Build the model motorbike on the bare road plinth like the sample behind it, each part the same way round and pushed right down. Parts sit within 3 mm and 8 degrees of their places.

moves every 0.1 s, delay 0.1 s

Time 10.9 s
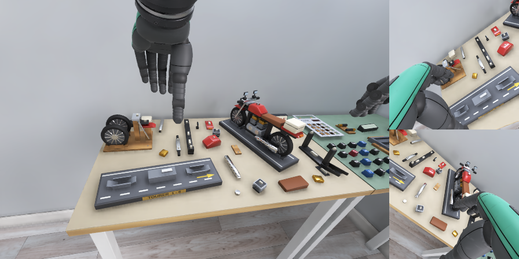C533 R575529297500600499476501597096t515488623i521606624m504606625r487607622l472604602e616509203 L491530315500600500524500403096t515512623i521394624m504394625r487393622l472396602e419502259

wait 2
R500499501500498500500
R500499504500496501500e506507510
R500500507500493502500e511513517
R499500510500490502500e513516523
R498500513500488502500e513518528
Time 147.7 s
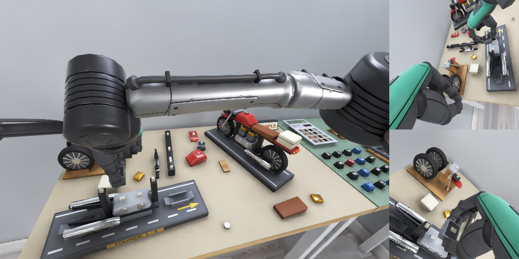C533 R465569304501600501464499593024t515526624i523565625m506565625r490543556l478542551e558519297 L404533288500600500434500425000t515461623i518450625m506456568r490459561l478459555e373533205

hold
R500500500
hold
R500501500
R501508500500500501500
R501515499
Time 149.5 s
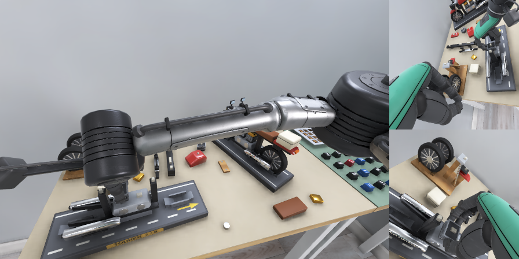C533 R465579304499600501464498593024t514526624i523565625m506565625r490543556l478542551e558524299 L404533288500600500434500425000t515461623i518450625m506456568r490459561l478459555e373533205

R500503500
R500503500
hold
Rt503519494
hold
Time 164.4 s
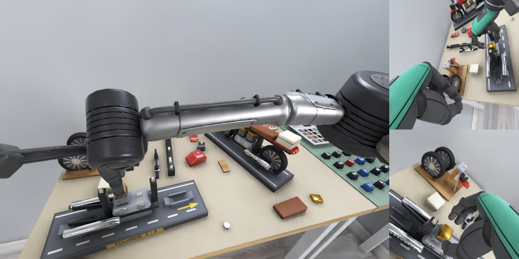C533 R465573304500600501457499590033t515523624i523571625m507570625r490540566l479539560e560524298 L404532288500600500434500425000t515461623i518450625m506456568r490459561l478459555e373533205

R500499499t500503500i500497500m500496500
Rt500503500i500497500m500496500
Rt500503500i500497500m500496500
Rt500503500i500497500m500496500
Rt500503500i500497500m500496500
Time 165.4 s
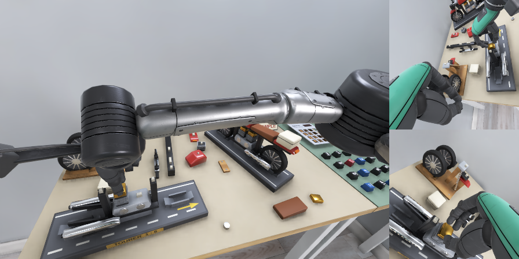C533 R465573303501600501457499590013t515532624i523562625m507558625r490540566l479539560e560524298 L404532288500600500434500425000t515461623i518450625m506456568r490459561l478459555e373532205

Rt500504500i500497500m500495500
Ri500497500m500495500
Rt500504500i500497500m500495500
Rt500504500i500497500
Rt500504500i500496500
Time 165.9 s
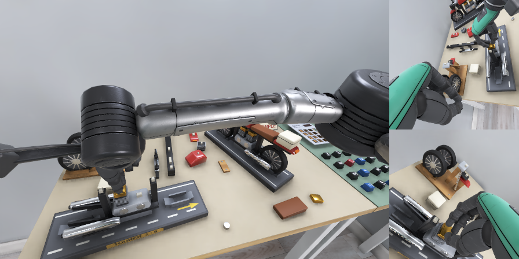C533 R465573303501600501457499590002t515537624i523558625m507551625r490540566l479539560e560524298 L404532288500600500434500425000t515461623i518450625m506456568r490459561l478459555e373533205

R500503500499500500500t500504500
R500505500t500504500i500496500
R501507500t500504500i500496500
R501508500t499500500i500496500
R501510500t500508497i500498499m499497498r500500499l500500499
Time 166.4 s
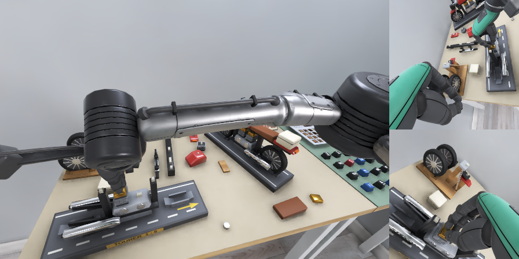C533 R465574304500600501457499590000t515539625i523550625m507550625r490540566l479539560e560525299 L404533288500600500434500425000t515461623i518450625m506456568r490459561l478459555e373533206

R501513500t501511496i499498499m499496498r500500497l500500498
R501514500t501512496l501500497
R501516501t501513496i499498499m500496498r500500497
R501517501t502513496r500500497l501500498
Rt502514495i500497499m499495498l500500498
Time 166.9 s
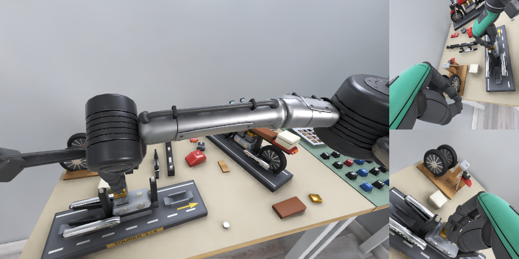C533 R464575304499600501457499590000t514541624i523551624m507549624r490540562l479539557e560525300 L404533288500600500434500425000t515461623i518450625m506456568r490459561l478459555e373533206

R501518502t502515495r500501498l500500498
Rt502516494i499496498m499494497r500501498l500501498
hold
Rt502517493i499495498m500494496r500501498l500501498
Rt503518493m500493496
Rt503519492i499494498r499501498l500501498
Rt503520492m499492496r499501498
Rt502520491i498494497 Lt500502501i500495501m500501503
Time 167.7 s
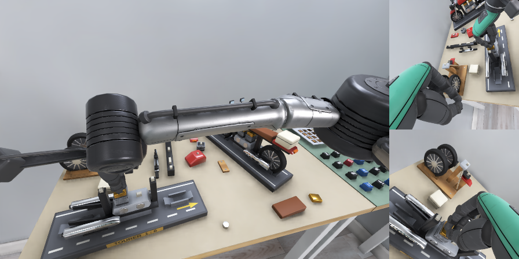C533 R464575304499600500457499590000t515543624i523550624m507548624r490542558l478541552e560526300 L404532288500600500434500425000t515461623i518450625m506456568r490459561l478459555e372533206

Rl500501499 Lt499518504i500479504m499502519
Lt499531503i501459502m498479546r500500502l500501501
Rr500501499 Lt501544499i506453498m499454552l501501503
Lt501535496i506469496m501445534r499500503l501502503
Ll500501503
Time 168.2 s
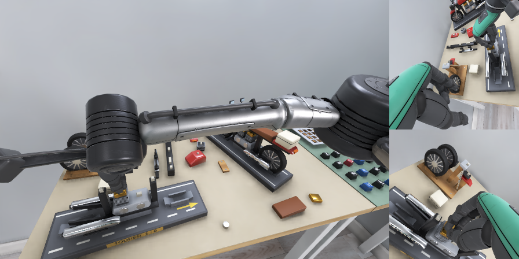C533 R464575303499600500457499590000t515543623i523550624m505548624r490543556l478542551e560526300 L404532288500600500434500425067t514499626i521406628m505427622r490459563l479460557e372533206

Lt500509497i502492497m501480500r500500502
Rt503519491m499493496 Lt500503499m500488500
Ri499495498 Lr500501501
Rm500494497 Li500497499r500501501
hold
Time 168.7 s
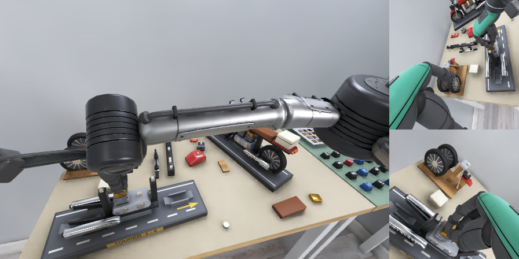C533 R464575303499600500457499590000t515543623i523550624m503546623r490543556l478542551e560526300 L404532288500600500434500425096t515513623i523398625m506394626r490460566l478461559e373533206

Rt503519492
Rm501495497
R500511503
R500503503499500499500 Lt500493502i500502501m500502500
R501492503500500500500 L500505508500498500500t500487502i500507501m500507500
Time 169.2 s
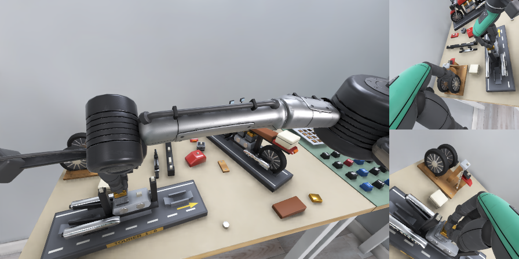C533 R465575303500600500457500590000t515544623i523550624m504546623r490543556l478542551e560525299 L404532288500600500434500425096t515513623i523396625m506394626r490460566l478461559e373533206

R504482503501499501500i498494498m502495497 L503510514501495501500t500484501i500511500m500512499
R520481504501496500500t502516493i497492497 L507516520502492503500t500488500i500511500m500511500
R539488508500493500500e547500491 L509520525503488504500t500491500i500509500m500511500
R551496512499491500500e560506485 L510524530503485505500t500489500i500511500m500512500
R555500514500489500500i498490496m499495497e563511478 L510525532503483505500t500486500i500510500m500512500
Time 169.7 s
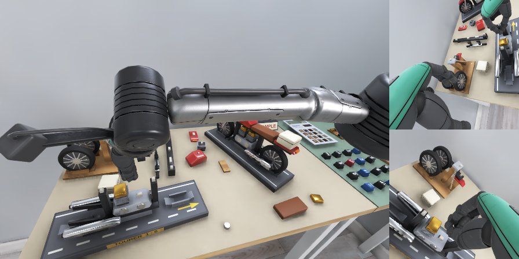C533 R476568306499600500450500587000t517547622i523553625m506546623r490543556l478542551e578525295 L407540298496600503446500416067t515493625i523411626m506409626r490460566l478461559e373534209

R556501513500488499500e563512471 L510525532503482506500t500489500i500510500m500512500
R555500512500487499500t501514493i498491496r500500499l500500499e559512465 L509525531503482506500t500492500i500510500m500512500
R555499512500486500500t500505498i499496499m499500500r500501498l500501498 L509524530502481507500t501498499i500503499m500503499
R554497513499486500500t499498500i500499500m500503502l500500499 L509525530502481507500t500502500i500502500m500501500
R553490513499486499500t499498500i500499500r500500501l501499501 L510524531502481507500t500501500i500502500m500501500
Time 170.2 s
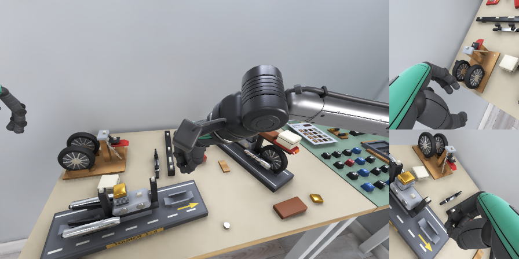C533 R506567312500600500431500572000t516547622i524554626m505546623r490544555l478543550e608532275 L412553314484599503477499403040t515480624i523425625m506424625r490460566l478461559e376535222

R551484512500486499500t499498500i500499499m500503501r500498504l501498503 L509525532501481507500t500492499i500506499m500506499r500499499l501499499
R548475511500486499500r500498504l501498504 L509525532500481507500t500497500i500503500m500503500r500499500l501500500
R544468511500486499500r500499503 L509525532500482507500t500493499i500504499m500503499e521501540
R541463510500486500500r500500502 L509524531500484506500t500502501i500499501m500499501r500500501l500500501e522500536
R538460509500487500500 L508522529500487505500t500502500
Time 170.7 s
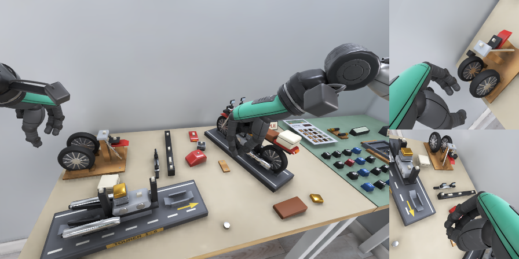C533 R532555318500600499415501552000t516545622i525554625m505548624r490542559l478540554e618533260 L416566331472596496511499401031t515475624i523430625m506428625r490459566l479461559e386536242

R535461508500489499500l501500501 L506519523500490504500
R531465508500491499500 L504515517500493503500
R524472506500493499500 L502509510500496502500t500501500
R518479504500495499500
R511488502
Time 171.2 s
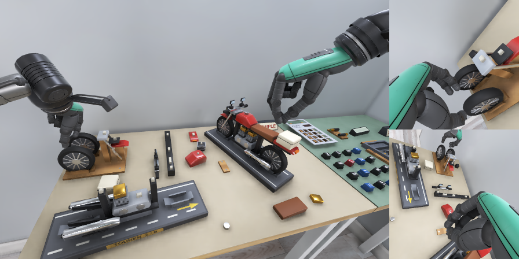C533 R549536322500600500407500536000t516545622i525554625m505548624r490542560l479540555e618531261 L419573341468594491525499403036t515478624i523428626m506427626r490459566l479461560e392538251

Rt499498500
R500500500
hold
Rm499503502
hold
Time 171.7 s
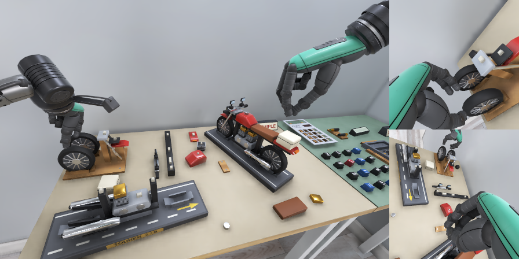C533 R550535322501600500407501536000t516545622i524554625m505548624r490542560l479540555e617531262 L419573341468594492525500403036t515479624i523428626m506427626r490459566l479461560e392538251

Ri499498500 L500503499
Rm500501500 L501512498
L501520497
Rt500501500 L501521498
Rm501499500 L501516499
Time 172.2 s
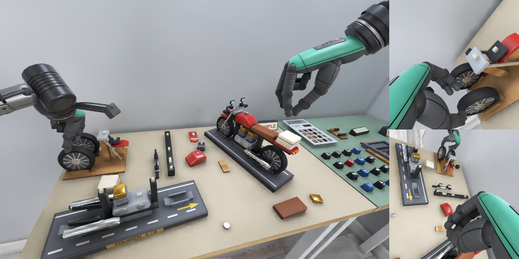C533 R550535322501600500407501536000t515543622i524553625m504550625r490542560l479540555e617531262 L419579340468594491525500403036t515479624i523428626m506427626r490459566l479461560e392541250

hold
hold
Lt500499500i500504499m500502499
L500500500t500495500i500507499m500506499
Rt500502500 Lm500505500
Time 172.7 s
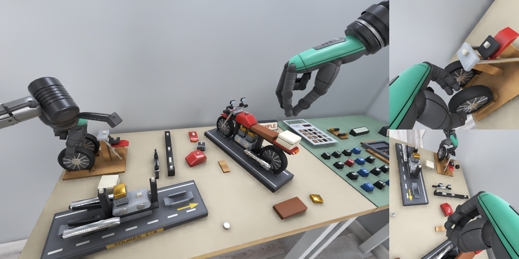C533 R550535322501600500407501536000t516543623i524553625m505550625r490542560l479540555e617531262 L419582340468594492525500403034t515478624i523430625m506428625r490459566l479461560e392542250

Lt500496500i500504500m500504500
Rm500499499 Lt500496500i500504500m500504500
Lm500505500
Lt500496500i500504500
Lt500496500i500504500m500504500
